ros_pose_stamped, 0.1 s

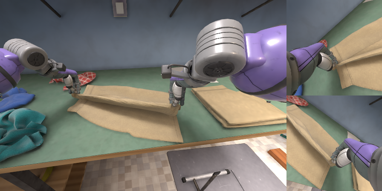R 499 -158 111, 0 0 -100, 99 -12 0, 0, tips 14 47 121, 21 55 125, 4 55 125, -12 49 122. L 689 232 70, 0 0 -100, -98 18 0, 0, tips 15 -52 119, 22 -55 125, 3 -51 123, -12 -49 122. Base. Head -8 35. Camera 217 -12 354, 81 -11 -57, -14 -99 0
right_pose: {position: {x: 0.4994, y: -0.1578, z: 0.1113}, orientation: {x: -0.747, y: -0.665, z: 0.000, w: 0.001}}
right_gripper: {position: 0.0000}
right_thumb: {thumb_x: 0.0137, thumb_y: 0.0470, thumb_z: 0.1211}
right_index: {index_x: 0.0214, index_y: 0.0554, index_z: 0.1255}
right_middle: {middle_x: 0.0040, middle_y: 0.0550, middle_z: 0.1247}
right_ring: {ring_x: -0.0123, ring_y: 0.0491, ring_z: 0.1219}
left_pose: {position: {x: 0.6885, y: 0.2322, z: 0.0704}, orientation: {x: -0.641, y: 0.767, z: 0.000, w: 0.001}}
left_gripper: {position: 0.0000}
left_thumb: {thumb_x: 0.0149, thumb_y: -0.0523, thumb_z: 0.1193}
left_index: {index_x: 0.0219, index_y: -0.0551, index_z: 0.1254}
left_middle: {middle_x: 0.0029, middle_y: -0.0513, middle_z: 0.1231}
left_ring: {ring_x: -0.0122, ring_y: -0.0488, ring_z: 0.1217}
base: {forward: 0.0000, left: 0.0000, turn_left: 0.000}
head: {pan: -0.139, tilt: 0.610}

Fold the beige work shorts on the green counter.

right_pose: {position: {x: 0.4873, y: -0.1550, z: 0.0937}, orientation: {x: -0.747, y: -0.665, z: 0.001, w: 0.002}}
right_thumb: {thumb_x: 0.0207, thumb_y: 0.0761, thumb_z: 0.1028}
right_index: {index_x: 0.0195, index_y: 0.0312, index_z: 0.1134}
right_middle: {middle_x: 0.0049, middle_y: 0.0430, middle_z: 0.1187}
right_ring: {ring_x: -0.0123, ring_y: 0.0499, ring_z: 0.1219}
left_pose: {position: {x: 0.6843, y: 0.2340, z: 0.0641}, orientation: {x: -0.642, y: 0.767, z: 0.000, w: 0.001}}
left_thumb: {thumb_x: 0.0202, thumb_y: -0.0771, thumb_z: 0.1033}
left_index: {index_x: 0.0192, index_y: -0.0317, index_z: 0.1134}
left_middle: {middle_x: 0.0043, middle_y: -0.0442, middle_z: 0.1198}
base: {forward: 0.0001, left: 0.0000, turn_left: 0.000}
